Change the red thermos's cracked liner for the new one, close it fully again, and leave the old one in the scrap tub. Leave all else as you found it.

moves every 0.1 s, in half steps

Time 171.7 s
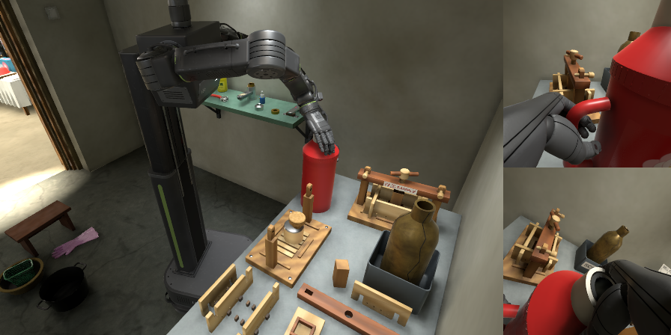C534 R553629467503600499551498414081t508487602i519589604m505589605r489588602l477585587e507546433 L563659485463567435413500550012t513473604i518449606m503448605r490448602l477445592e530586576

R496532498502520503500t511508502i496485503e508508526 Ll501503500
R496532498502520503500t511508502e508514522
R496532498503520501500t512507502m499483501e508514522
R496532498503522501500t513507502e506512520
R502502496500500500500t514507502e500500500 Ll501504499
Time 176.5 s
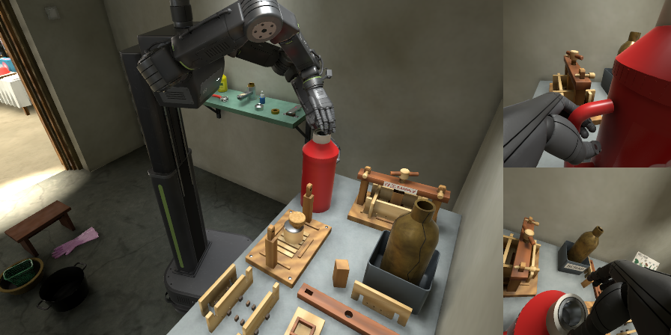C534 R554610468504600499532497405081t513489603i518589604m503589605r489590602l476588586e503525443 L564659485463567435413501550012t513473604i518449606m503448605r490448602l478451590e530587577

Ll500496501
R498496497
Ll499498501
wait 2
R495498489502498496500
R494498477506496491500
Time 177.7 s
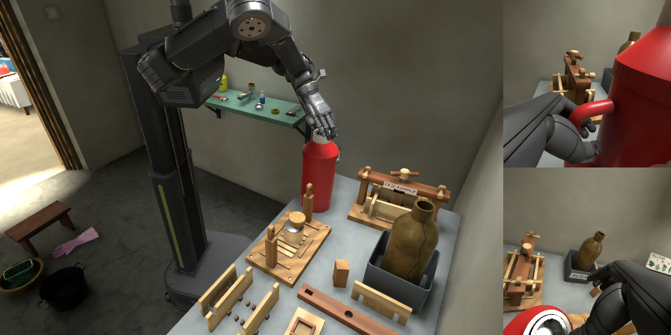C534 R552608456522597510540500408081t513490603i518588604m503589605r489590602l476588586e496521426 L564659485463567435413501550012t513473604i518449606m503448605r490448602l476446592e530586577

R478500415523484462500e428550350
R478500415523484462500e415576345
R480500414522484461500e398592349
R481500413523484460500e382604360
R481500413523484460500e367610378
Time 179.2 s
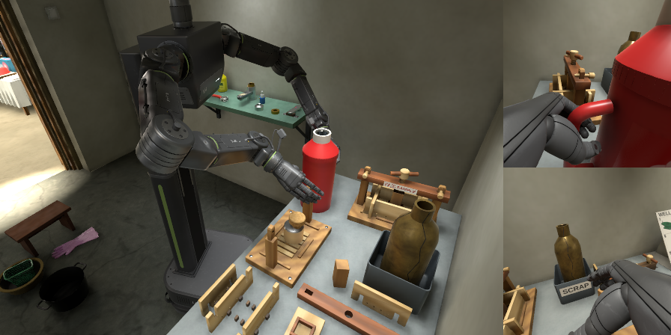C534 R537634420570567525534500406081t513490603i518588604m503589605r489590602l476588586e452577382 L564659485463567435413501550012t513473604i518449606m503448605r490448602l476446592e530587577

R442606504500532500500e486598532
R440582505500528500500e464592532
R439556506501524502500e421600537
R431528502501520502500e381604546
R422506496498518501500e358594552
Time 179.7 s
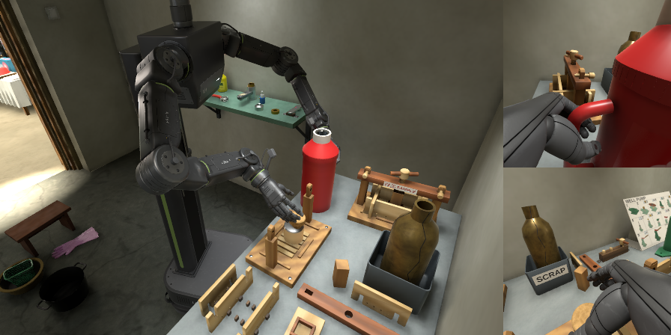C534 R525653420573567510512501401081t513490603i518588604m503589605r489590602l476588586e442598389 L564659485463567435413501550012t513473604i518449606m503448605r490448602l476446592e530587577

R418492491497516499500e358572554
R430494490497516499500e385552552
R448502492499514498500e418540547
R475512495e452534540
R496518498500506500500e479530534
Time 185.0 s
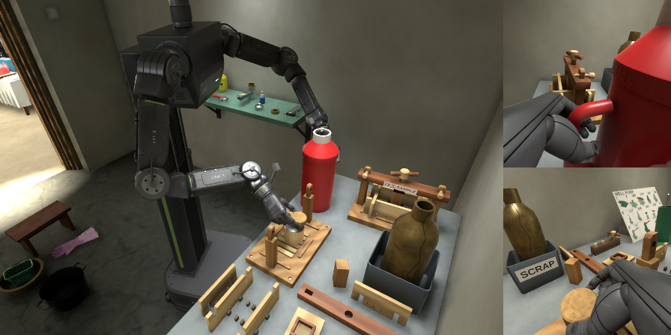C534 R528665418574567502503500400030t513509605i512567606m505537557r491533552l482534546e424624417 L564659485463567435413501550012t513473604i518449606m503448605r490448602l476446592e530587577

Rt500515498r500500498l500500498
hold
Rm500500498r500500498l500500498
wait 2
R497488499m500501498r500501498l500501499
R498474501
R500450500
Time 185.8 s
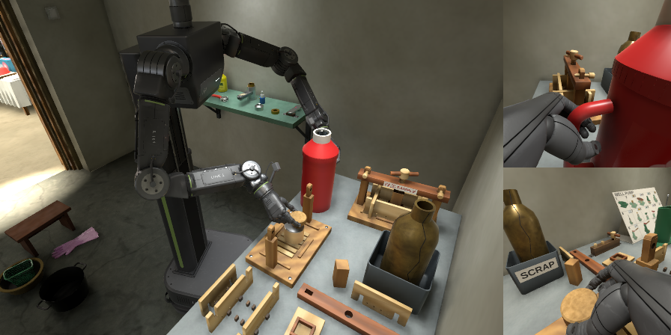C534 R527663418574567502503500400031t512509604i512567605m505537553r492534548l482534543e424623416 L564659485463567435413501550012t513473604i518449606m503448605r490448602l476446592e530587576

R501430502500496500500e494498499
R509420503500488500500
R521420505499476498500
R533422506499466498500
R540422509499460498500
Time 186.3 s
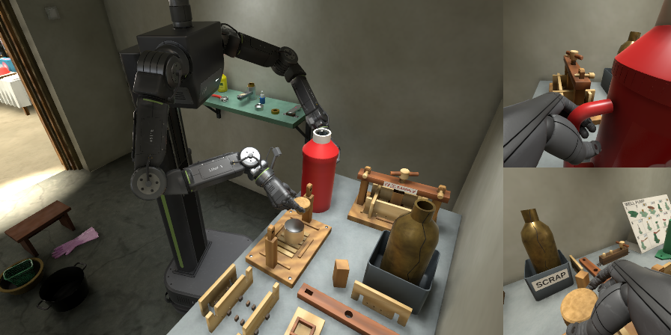C534 R530649419574567510514500401031t512509604i512567605m505538553r492534548l482535543e424621412 L564659485463567435413501550012t513473604i518449606m503448605r490448602l476446592e530587577

R543410507500460500500
R545396505500462500500e541448433
R544384504500464500500e547442431
R545376505500464500500e552438435
R544374511500462500500e555440443
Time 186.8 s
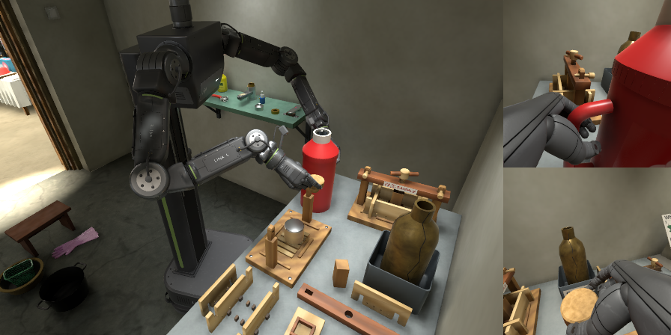C534 R540629420568567529539500408031t512509604i512567605m505538553r492534548l482535543e432611399 L564659485463567435413501550012t513473604i518449606m503448605r490448602l476446592e530587577

R545376520500460500500e559442452
R542390539500458500500e561454465
R536408560499456498500e564466480
R527436588500456500500e562486498
R520460610502456499500e562502513
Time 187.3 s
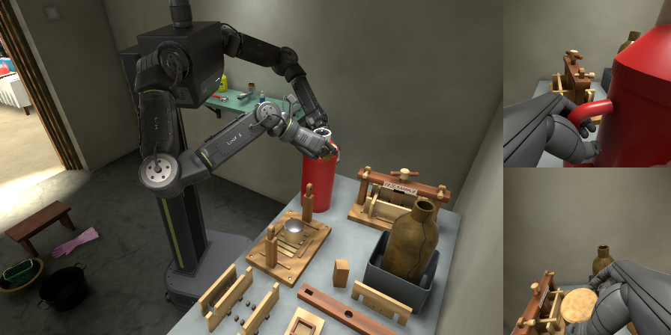C534 R548608429557568547564500423031t512509604i512567605m505538553r492534548l482535543e444602393 L564659484463567435413501550012t513473604i518449606m503448605r490448602l476446592e530587577

R516478625502456499500e565512523
R515484631502454499500
R513486632500454500500
R514488629500456500500
R512492616500460500500
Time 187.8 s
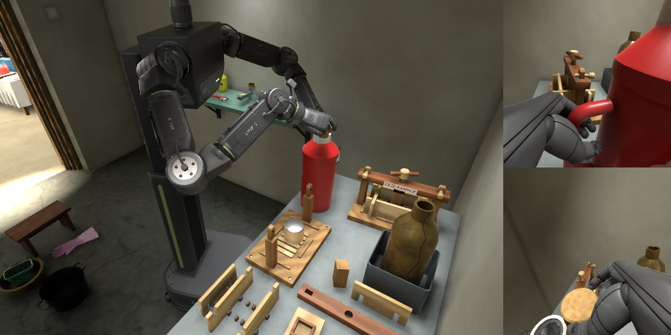C534 R551604455540567562584500446031t512509604i512567605m505538553r492534548l482535543e458605398 L564659485463567435413501550012t513473604i518449606m503448605r490448602l476446592e530587577

R509498598502468499500
R505506564502478499500
R502510535
R499510513
hold
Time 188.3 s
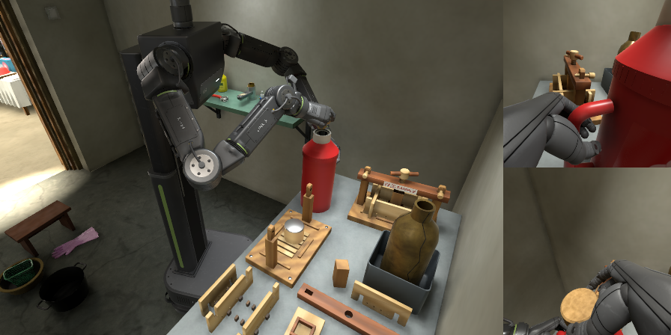C534 R552605468530567568592500460031t512509604i512567605m505538553r492534548l482535543e464607403 L564659485463567435413501550012t513473604i518449606m503448605r490448602l476446592e530587577

hold
hold
hold
R499502498
R499506496
R498512494
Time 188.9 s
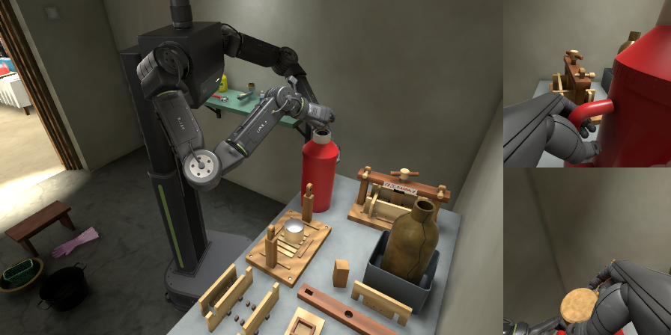C534 R553606468530567568592500460031t512509604i512567605m505538553r492534548l482535543e464607403 L564659485463567435413501550012t513473604i518449606m503448605r490448602l476446592e530587577

R498518494
R499524496
R499528498
R499530498
R497528499
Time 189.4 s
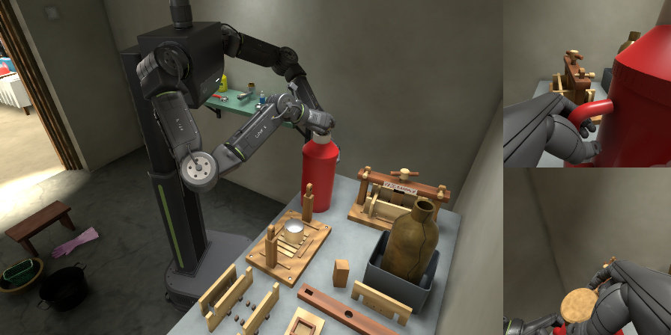C534 R553611467530567568592500460031t512509604i512567605m505538553r492534548l482535543e461609404 L564659485463567435413501550012t513473604i518449606m503448605r490448602l476446592e530587577

R497522499
R496516501
hold
R498502501
hold
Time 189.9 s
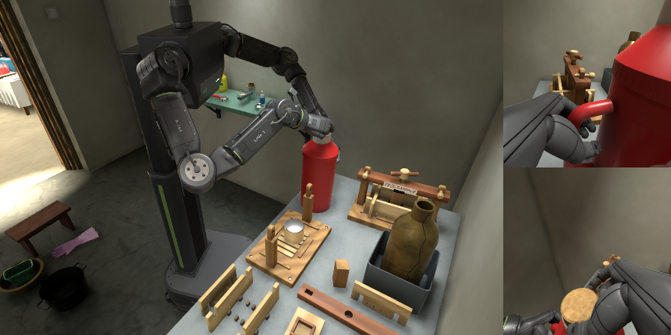C534 R553614467530567568592500460031t512509604i512567605m505538553r492534548l482535543e460610404 L564659485463567435413501550012t513473604i518449606m503448605r490448602l476446592e530587577

hold
Rt501511499i502489498r500501500
Rt500504500i500496500
Rt500499500i500501500r500499500
Rt500499500i499501500r500499500
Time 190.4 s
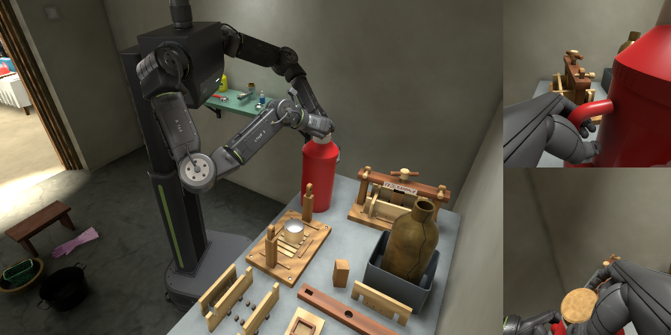C534 R553614467530567568592500460033t512507604i512569605m505538553r492534548l482535543e460610404 L564659485463567435413501550012t513473604i518449606m503448605r490448602l476446592e530587577

Rt500498500i500502500
Rt500498500i500502500
Rt500495500i500506500m500500501r500500501l500500501
Rt500490500i500511500m500499505r500500502l500499503
Rt501492500m500500505r500500504
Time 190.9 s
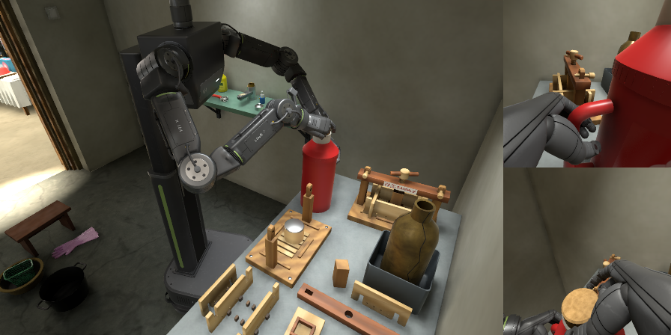C534 R553614467530567568592500460045t512500605i512578606m505537556r492534549l481534545e460610404 L564659485463567435413501550012t513473604i518449606m503448605r490448602l476446592e530587577

Ri501505500m500500505l501499504
Rt501499500m500500505l501499503
Rr500500502l501499503
R496496498t500501500
R493488493m500500501r500500502e501486487
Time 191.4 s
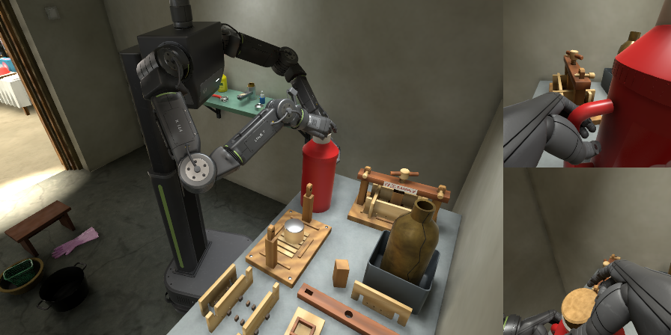C534 R553614467530567568592500460048t513498605i513580606m505537561r492533553l482533549e460610404 L564659485463567435413501550012t513473604i518449606m503448605r490448602l476446592e530587577

R489476484m500500501r500500502l500500501e498478480
R483460468e491470470
R474452452500504500500t500497500i500504500
R468474437500514500500t500491499i500509498r500500501
R461508430500526500500
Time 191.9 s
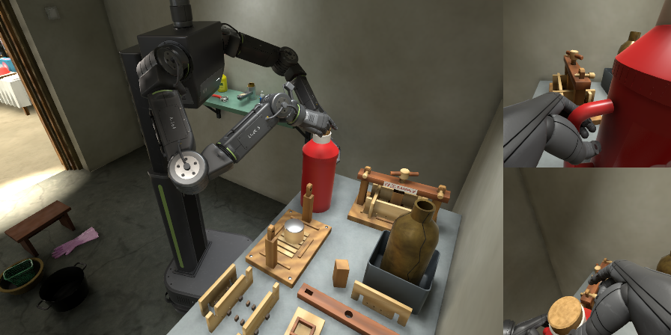C534 R549608459533567567590500456056t513493604i513586605m505537562r492533555l482533550e457605398 L564659485463567435413501550012t513473604i518449606m503448605r490448602l476446592e530587577

R459548426500536500500
R455570424500542500500
R453582425500546500500
R452588426500548500500
R449590430498548501500e414528520
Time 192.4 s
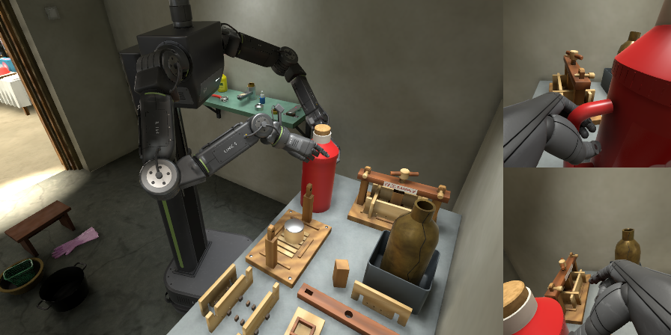C534 R541622443551567555573500432060t513489603i513587605m505537562r492533555l482533550e439608397 L564659485463567435413501550012t513473604i518449606m503448605r490448602l476446592e530587577

R446590433498548501500e417528528
R441590439497548499500e418530537
R436592442499548498500e420534546
R430592448499550498500e421536555
R427590453500550500500
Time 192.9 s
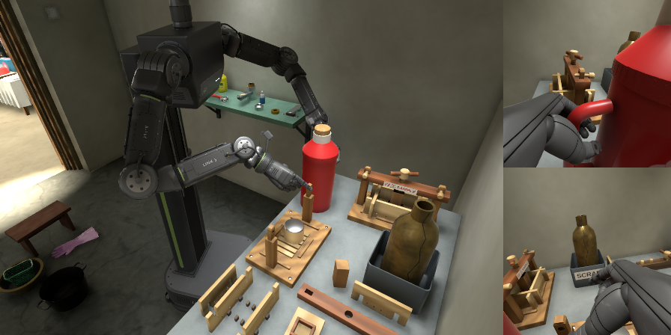C534 R529640430566567535547500412060t513489603i513587604m505537562r492533555l482533550e422614404 L564659485463567435413501550012t513473604i518449606m503448605r490448602l476446592e530587577

R421590460500550500500
R419590464498550501500
R417592465498548501500
R420590468498548501500e446524576
R440586473500540500500
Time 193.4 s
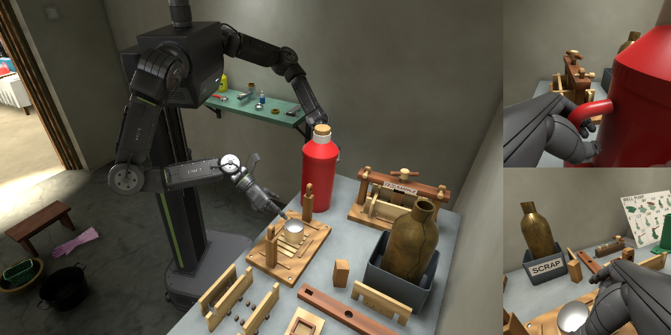C534 R514658421574567511515500401060t513489603i513587604m505537562r492533555l482533550e407620418 L564659485463567435413501550012t513473604i518449606m503448605r490448602l476446592e530587577

R465578481500532500500
R492560488500520500500
R507542495
R510524500
hold
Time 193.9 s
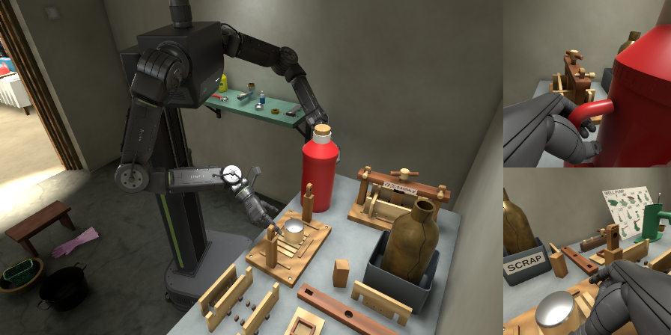C534 R513669419574567503504500400060t513489603i513587604m505537562r492533555l482533550e407624427 L564659485463567435413501550012t513473604i518449606m503448605r490448602l476446592e530587576

hold
hold
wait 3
Ri502502499m500500508
Ri505502500m499506525
Ri506502500m499529540
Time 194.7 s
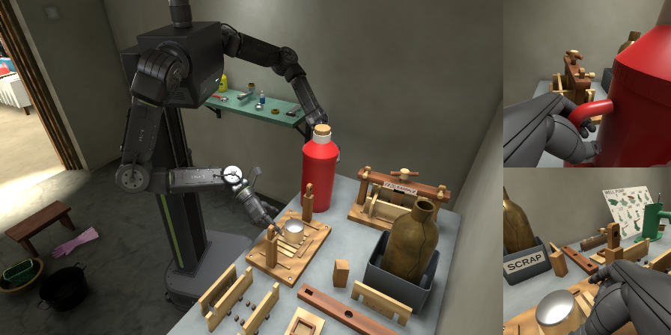C534 R513669419574567503504500400059t513489603i514587605m505536567r492533555l482533550e407624427 L564659485463567435413501550012t513473604i518449606m503448605r490448602l476446592e530587576

Ri505503499m500547534
Rm501546518
Rm501529503
Rm501513499
hold
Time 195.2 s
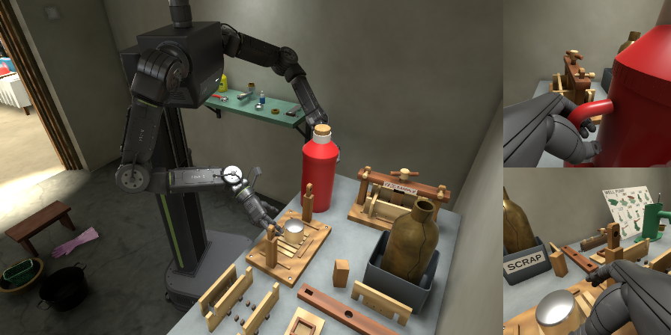C534 R513669419574567503504500400081t513489603i519586605m505588605r492533555l482533550e407624427 L564659485463567435413501550012t513473604i518449606m503448605r490448602l476446592e530587576

Rm500502500
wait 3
R504502499
R510508500
R522516500
R530524501
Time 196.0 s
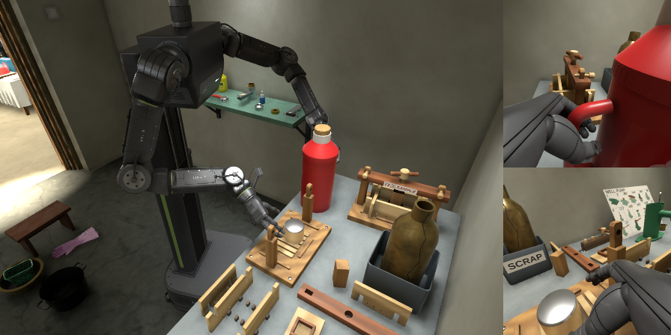C534 R515670419574567503504500400081t513489603i519586605m505590605r492533555l482533550e409625428 L564659485463567435413501550012t513473604i518449606m503448605r490448602l476446592e530587576

R537532501e543518509
R542534500t500507501i501499500m500497500e548518510
R542534500t500509501i501497500m500494500e548516510
R537532501t500509501i501497500e546514514
R530526501t500506500i500500499m500494500e538512510
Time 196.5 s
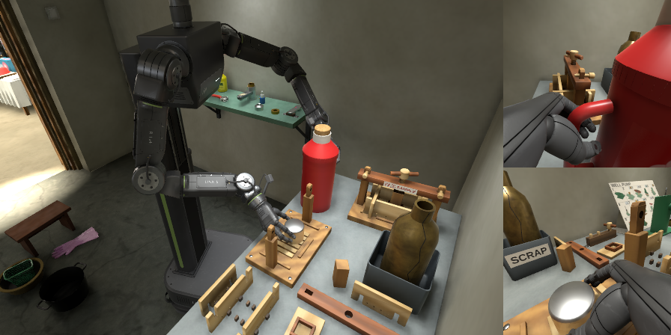C534 R523677419574567503504500400072t513498604i520580607m505585605r492533555l482533550e418629430 L564659485463567435413501550012t513473604i518449606m503448605r490448602l476446592e530587576

R523520501t500506500i500502498m500494500
Rt500506500i500503498m500494500
Rt500502500i500508498m500495500
Rm500495500
Rt499500500m500495500
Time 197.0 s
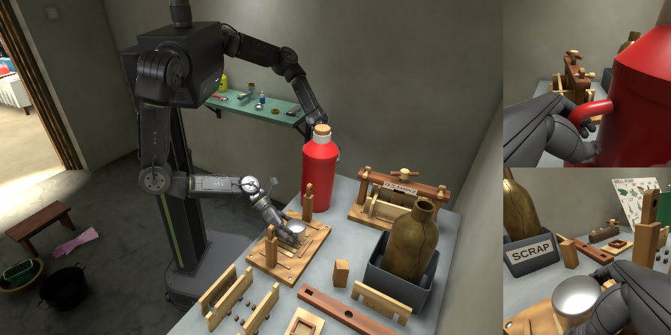C534 R526680419574567503504500400066t513502604i520585606m505577605r492533555l482533550e421630431 L564659485463567435413501550012t513473604i518449606m503448605r490448602l476446592e530587577

Rm500495500
Rm500495500
Rt501520499i500491502m500492499r500501499l500500499
Rt502540493i499481503m500484497r500500498l500500498
Rt504553483i499473503m500477494r500500497l501500498
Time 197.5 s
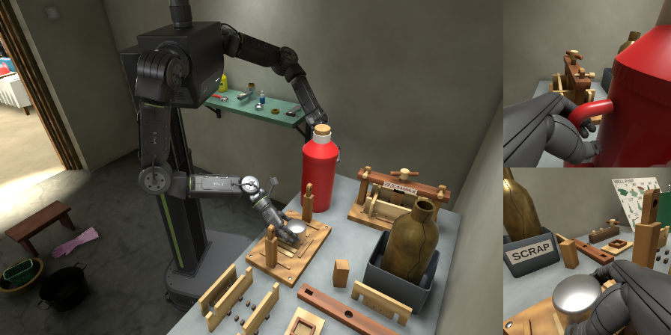C534 R526680419574567503504500400057t514507605i519579607m505576605r492534554l482533549e421630431 L564659485463567435413501550012t513473604i518449606m503448605r490448602l476446592e530587577

Rt503548484m500472493l501500498
Rt504549481i499477499m499469491r500500498l501501498
Rr500500498l500500498
Ri498479499r500500498l500500498
hold
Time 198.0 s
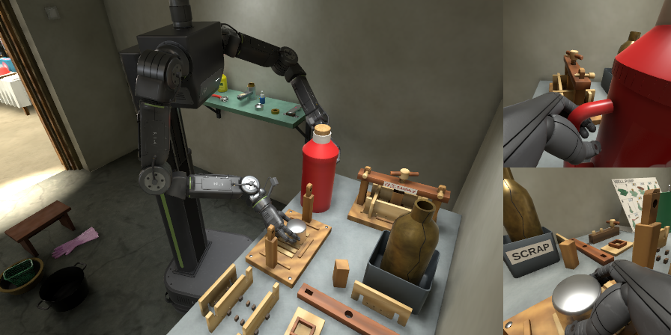C534 R526680419574567503504500400056t514507605i519577607m504575605r492533551l482533546e421630431 L564659485463567435413501550012t513473604i518449606m503448605r490448602l476446592e530587577

R498492501r500500498l500500498
R498482501
R499460498
R499436498t503549481r500501498l500501499
R504410499500494500500e493486468
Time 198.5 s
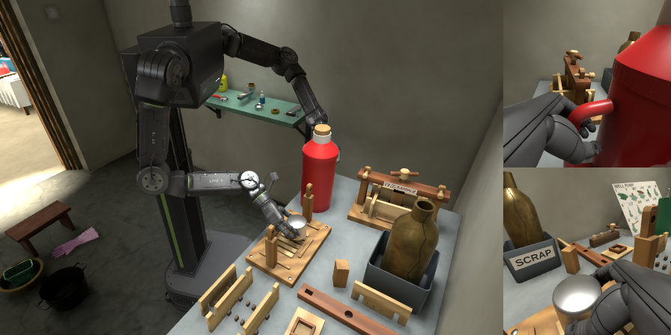C534 R526673419574567503504500400056t514507605i519577607m503575605r492534549l482533544e420629430 L564659485463567435413501550012t513473604i518449606m503448605r490448602l476446592e530587577

R514390500500486500500e499480450
R527376501500476500500e509472433
R537370501500468500500r499501499l500501499e521466422
R543368502500464500500e531460418
R546366503499462498500e541456416
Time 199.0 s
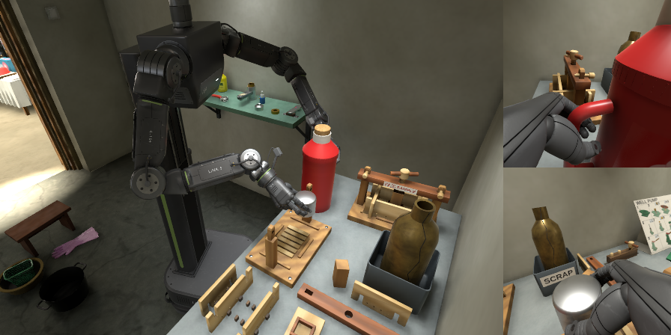C534 R533648419572567516522500402056t514507605i519577607m503575605r491535547l482535543e422624417 L564659485463567435413501550012t513473604i518449606m503448605r490448602l476446592e530587576

R546366503499462498500e548452418
R547366501499462498500e555448421
R547366504500462500500e560444425
R547368509500462500500t502549481m501470491r500501500e566440430
R548374523502460499500e570442442
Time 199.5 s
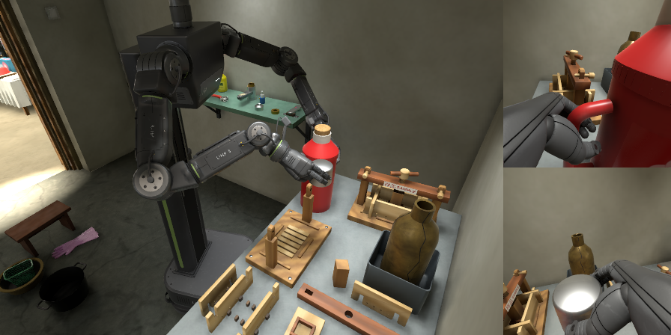C534 R543621421566567534546499411056t513507605i519577607m504575605r491535547l482535543e433613401 L564659485463567435413501550012t513473604i518449606m503448605r490448602l476446592e530587577

R544382540502458499500
R537404567500454500500
R529432594500454500500
R521456619500452500500
R518470631502452499500
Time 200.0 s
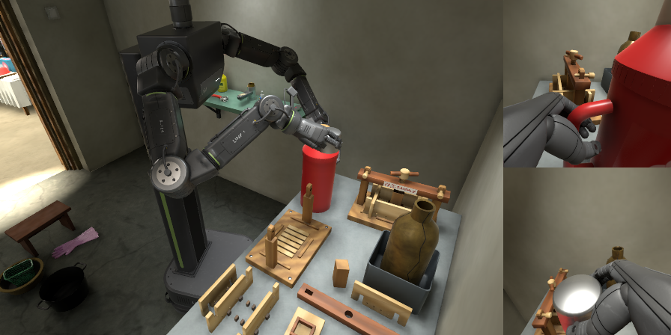C534 R549606435553568551569500428056t512507605i519576607m504575605r491536547l482535543e447607397 L564659484463567435413501550012t513473604i518449606m503448605r490448602l476446592e530587577

R517476637502452499500
R517476637502454499500e579504533
R517480630500456500500
R514488615500462500500
R510496585500470500500
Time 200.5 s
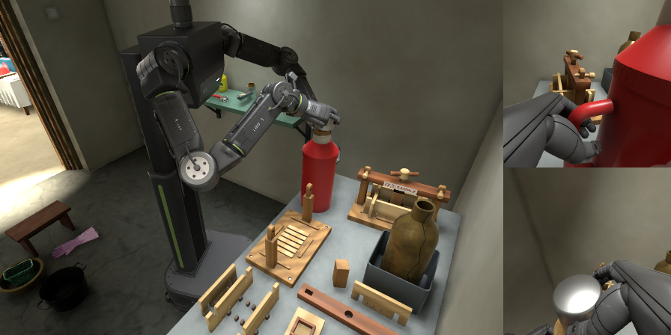C534 R552601463534568566589500455056t512507605i519576607m504575605r491536547l482535543e462608403 L564659485463567435413501550012t513473604i518449606m503448605r490448602l476446592e530587577

R505506553
R501508526
hold
hold
hold
R497500499
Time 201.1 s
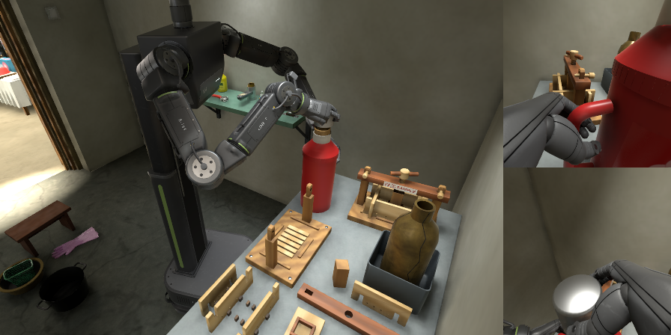C534 R553603468530567567592500460056t512507605i519576607m504575605r491536547l482535543e465609406 L564659485463567435413501550012t513473604i518449606m503448605r490448602l476446592e530587577

hold
R497500499
hold
R497502499
R494504499
R493512497
R491520497
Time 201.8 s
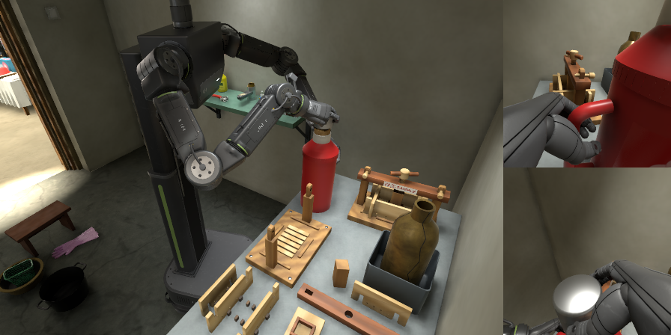C534 R552604468530567567592500460056t512507605i519576607m504575605r491536547l482535543e464609406 L564659485463567435413501550012t513473604i518449606m503448605r490448602l476446592e530587577

R493530497
R494538499
R497544499
R497546499
R497544499
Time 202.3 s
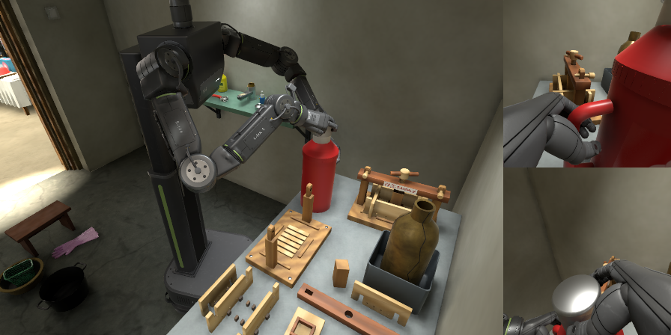C534 R552612468530567567592500460056t511507605i519576607m504575605r491536547l482535543e460611406 L564659485463567435413501550012t513473604i518449606m503448605r490448602l476446592e530587577

R497542499
R497536502
R497530502t506549481
R497526502
R497528502
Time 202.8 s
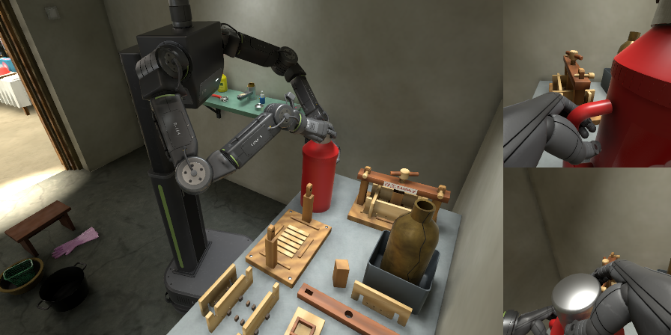C534 R552617467531567568592499460056t514508605i520577607m505575605r491536547l482535543e457613407 L564659485463567435413501550012t513473604i518449606m503448605r490448602l476446592e530587577

R499532503
R501530504t503549481i498478500m499472493
R502530506501500504500
hold
hold
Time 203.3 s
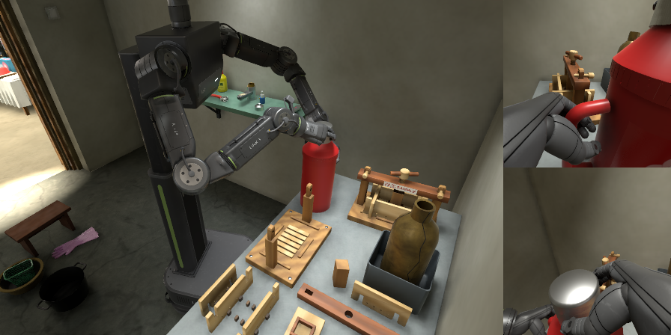C534 R551619467531566568592498460055t520508605i521578607m505575605r491536547l482535543e456614407 L564659485463567435413501550012t513473604i518449606m503448605r490448602l476446592e530587576

hold
R503512508
R500504507
R500496507
R500490507
R499490506
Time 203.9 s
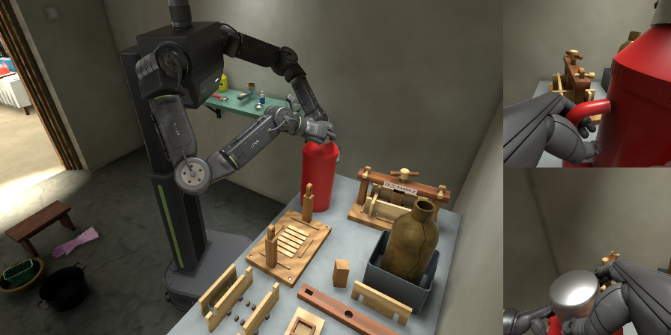C534 R552618467530567568592499460055t518508605i520577607m504575605r491536547l482535543e457614407 L564659485463567435413501550012t513473604i518449606m503448605r490448602l476446592e530587576

R499492506
hold
hold
hold
Rt504549480
Rt501527495i500489501m501485498 Lt500505500i500494500m500495500r500495500l500495500
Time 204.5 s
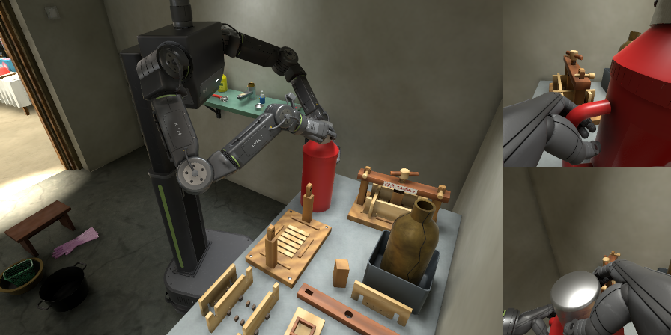C534 R552618468530567568592500460055t516508605i519578607m503575605r491536547l482535543e457614408 L564659485463567435413501550012t513473604i518449606m503448605r490448602l476446592e530587577

R497496499t501500500i500499500m500499500 Lt500511500i500489500m500489500r500490500l500490500
Rt500499500i500501500m500501500 Lt500516500i500484500m500484500r500484500l500486500
R497496499t500499500i500502500m500501500 Lt500515500i500485500m500485500r500486500l500487500
Rt501500500i500502500m500502500 Lm500491500r500490500l501492500
Rt501499500i500502500m500502500 Ll501495500
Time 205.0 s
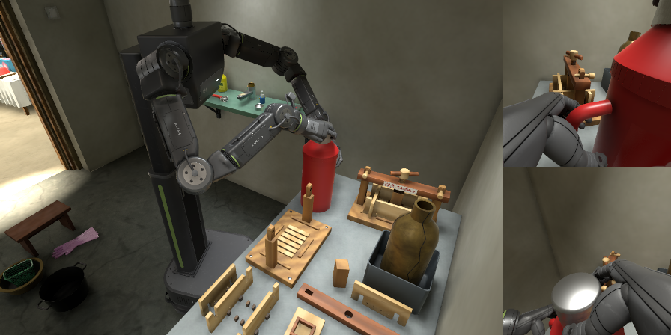C534 R552617467530567568592500460062t515505605i519581607m503578605r491536547l482535543e457614407 L564659485463567435413501550047t513490605i518431606m503430606r490431602l476430592e530587577

Rt500492499i500505499m501509500r500500501l500500502 Ll501497500
Rt498484498i501507498m501512500r500498505l500499502
Ri501507497m502510500r500499504l501498505
Rt498492499l500499503
Rt499499500i500502499m501501500r500500502
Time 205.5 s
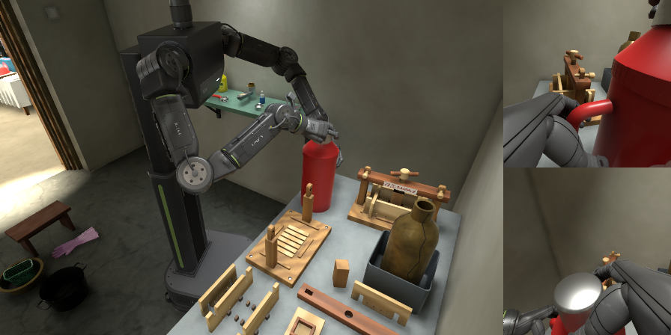C534 R552617468530567568592500460081t514490603i520588605m505590605r491535551l482533547e457614407 L564659485463567435413501550050t513492604i518429606m503430605r490429602l477427592e530587577

Rt499501501m500498500l500500501
Rm500498500r500500502l500500501
Ri500503499
Rr500500502l500500501
R497498499i500504498l501500501 L498498501
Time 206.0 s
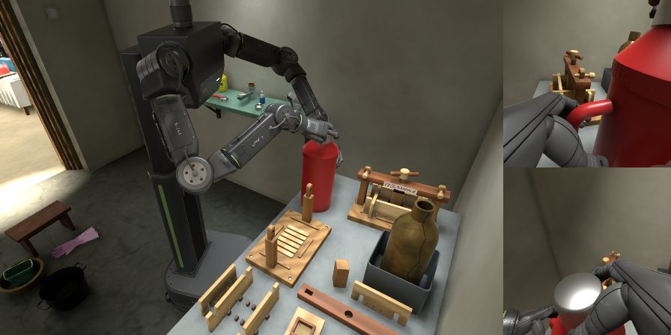C534 R552618468530567568592500460081t513491604i520588605m505588605r492535554l481533548e457614407 L564659485463567435413501550050t513492604i518429606m503430605r490429602l477427592e530587577

R492486488i500501499l501500501 L501490509
R483468468r500499501l501500501e492474467 L509478520
R476450451l500500501 L518462536
R471440440 L526444552
R470436438 L533432565
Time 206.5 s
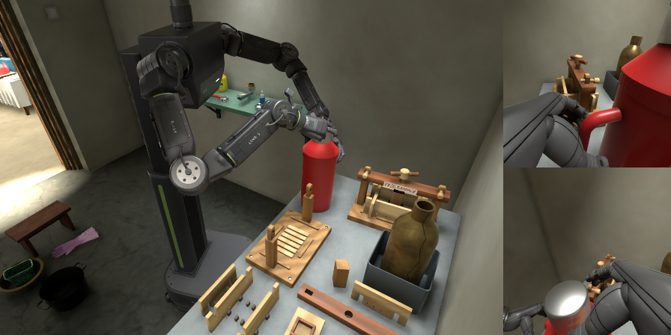C534 R549611461530567568592500460081t513491604i519586605m505588605r492534555l482533549e455609401 L567654489463567435413501550050t513492604i518429606m503430605r490429602l477427592e531582580

R470436438 L537424572
R471438440 L538426573
R472440442 L538428569
R475448449i501503499 L532438560
R480458460i501502499 L523450547
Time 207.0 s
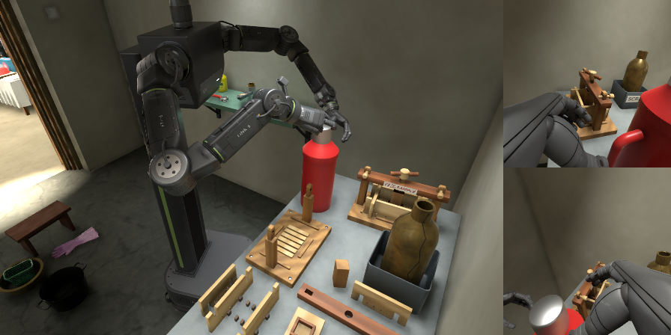C534 R544600450530567568592500460081t513491604i519586605m505588605r492534555l482533549e449599392 L574641502464567435413501550050t513492604i518429606m503430605r490429602l477427592e532567588

R487472475 L514466531
hold
hold
R497498499i500503499 L499498503
hold
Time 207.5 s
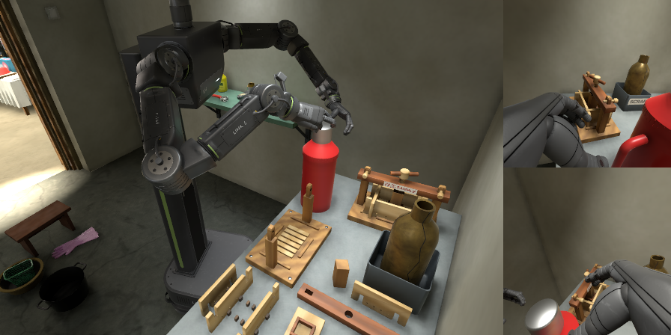C534 R542596446530567568592500460081t513491604i520585606m505588605r492534555l482533549e447596389 L577636507463567435413501550050t513492604i518429606m503430605r490429602l477427592e531563590

hold
hold
hold
hold
L498500501
